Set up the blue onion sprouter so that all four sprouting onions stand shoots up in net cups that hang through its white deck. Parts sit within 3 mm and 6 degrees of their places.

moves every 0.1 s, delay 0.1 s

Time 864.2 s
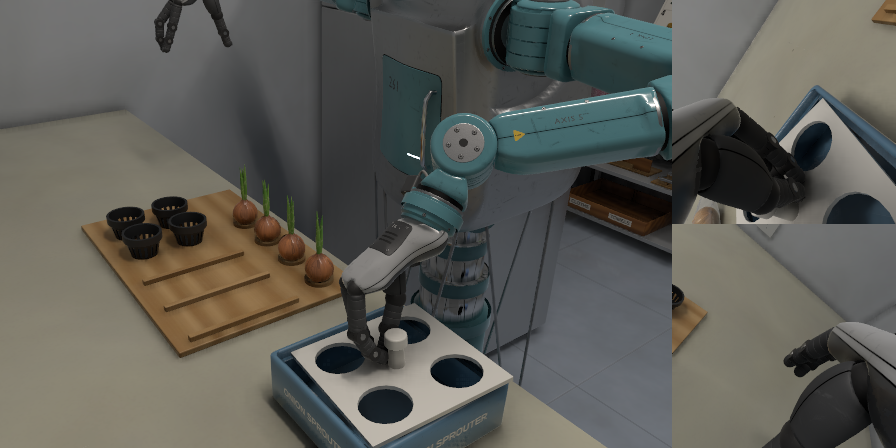C527 R432557557500600500409500458096t515488623i521606624m504606625e463530638 L511603388505598483584506554000t514459624i521449625m504449626e600540410

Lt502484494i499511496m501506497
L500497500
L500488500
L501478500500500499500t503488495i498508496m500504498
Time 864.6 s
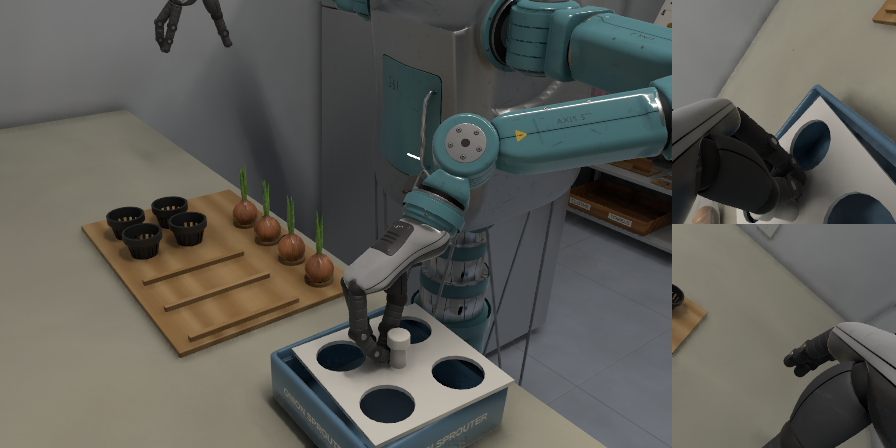C527 R432557557500600500409500458096t515488623i521606624m504606625e463530638 L511601388505598483584505554000t514456624i522450625m505450625e601540410

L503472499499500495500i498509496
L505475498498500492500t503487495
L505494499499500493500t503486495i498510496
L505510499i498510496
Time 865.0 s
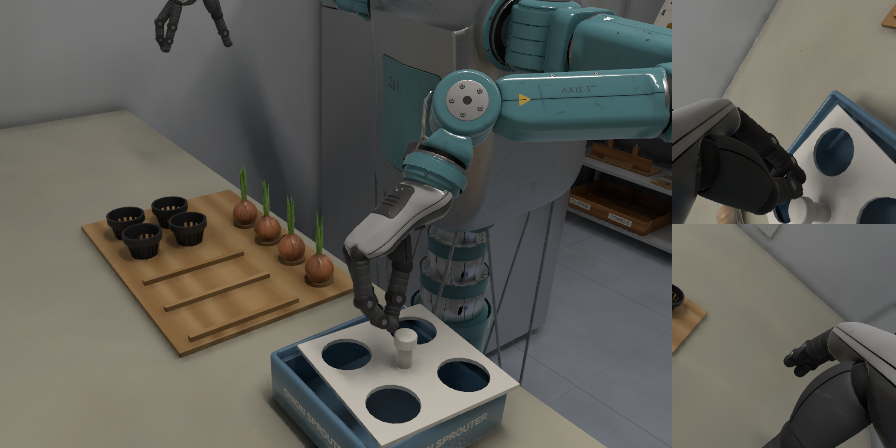C527 R432557557500600500409500458096t515488623i521606624m504606625e463530638 L513593387513597481584499554000t514456623i522450625m504451625e600539410

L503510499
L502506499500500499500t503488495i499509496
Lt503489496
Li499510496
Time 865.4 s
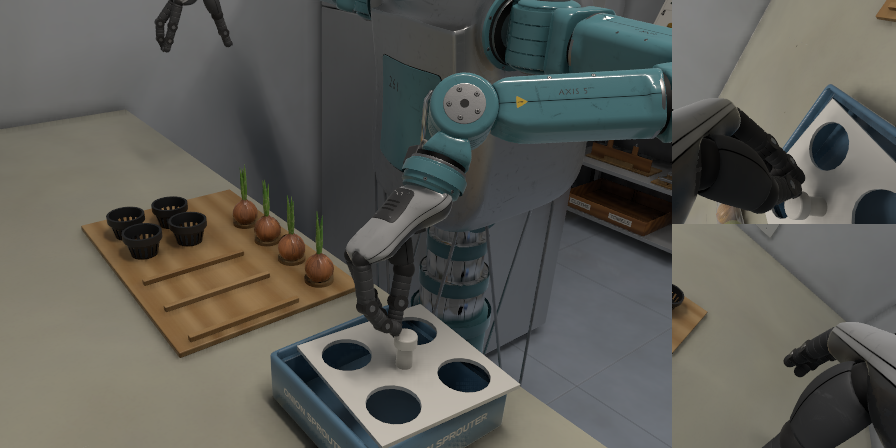C527 R432557557500600500409500458096t515488623i521606624m504606625e463530638 L513594387514597481584499554000t513456623i521449625m504450625e600540410

L502505499t503489496i500509496m500503498
L502501498t502501499i500498499m500493500
L502496498t502519502i501480502m500479501
L501493498502500502500t502527501i501472501m499474501
L501491499504501503500t501526501i500479500m500482500
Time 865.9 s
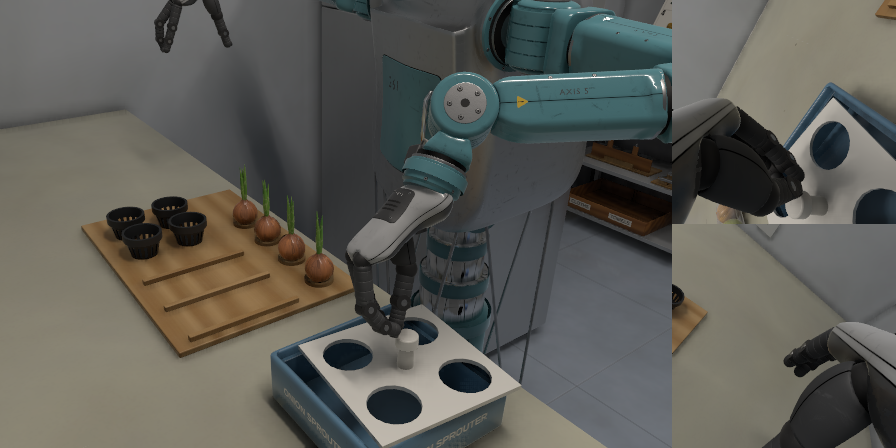C527 R432557557500600500409500458096t515488623i521606624m504606625e463530638 L514593387514597481584498554011t515464624i522439626m504438626e601539410

L502492499505501504500t500516500i499488499m500488500
L502493498505500504500
L503494498505500504500
L503494498506501504500
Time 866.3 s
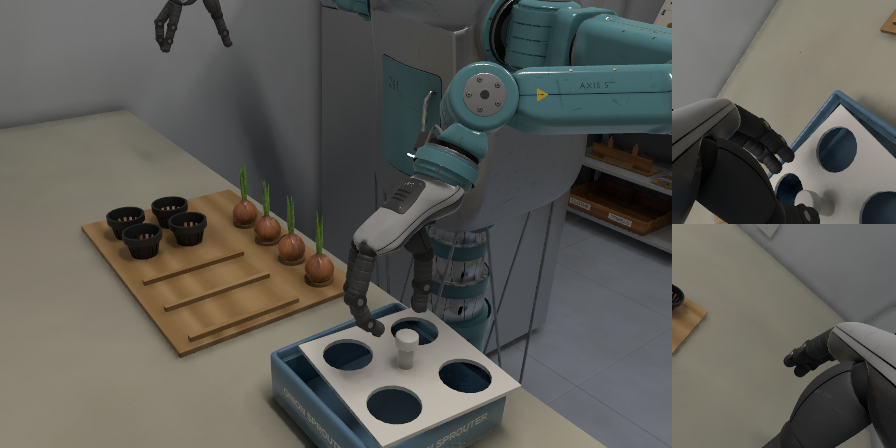C527 R432557557500600500409500458096t515488623i521606624m504606625e463530638 L514590387509599488585499553049t515485625i521422626m504421626e604539412

L504495497506501504500
L503496497505501504500
L504496497504500503500
L504496498503500503500
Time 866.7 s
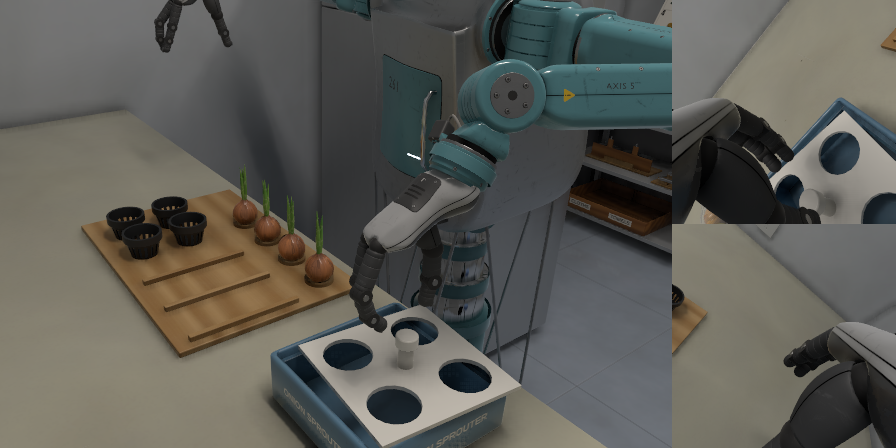C527 R432557557500600500409500458096t515488623i521606624m504606625e463530638 L515588386503600496585499552050t515486625i521421626m504421626e607539413

L504497498503500502500
L503498498502500502500
L502499498501500501500
hold
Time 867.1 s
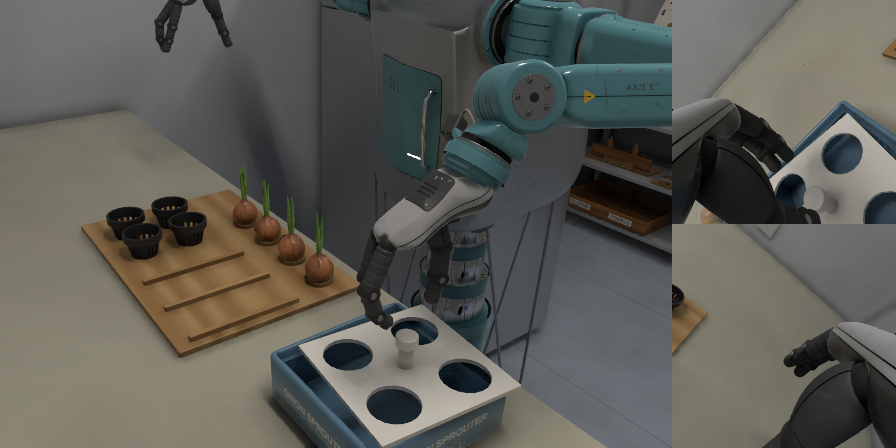C527 R432557557500600500409500458096t515488623i521606624m504606625e463530638 L517587385500600500585500552050t515486625i521421626m504421626e609539414

hold
L500511501t500497500i500502500m500502500
L501521501t500493500i500506500m500506500
L501526500
